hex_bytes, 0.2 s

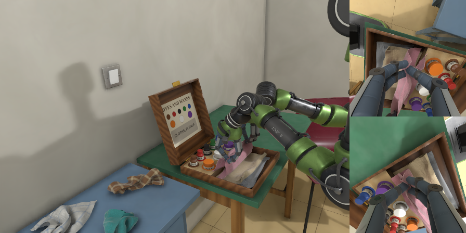R 275 487 953, -5 100 4, 46 5 -89, 0, tips 0 -7 145, 12 5 147, -12 4 146. L 156 478 798, -4 100 4, -88 -5 47, 0, tips 0 5 142, 12 -7 145, -12 -8 145. Base. Camera 1357, -3 34 94, 100 10 0

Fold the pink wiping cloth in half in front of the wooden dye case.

82A8688468267F57FFFFF8008008008008008008008008008147BD86A7D07F3800FFF800800800800800800800800800800800800
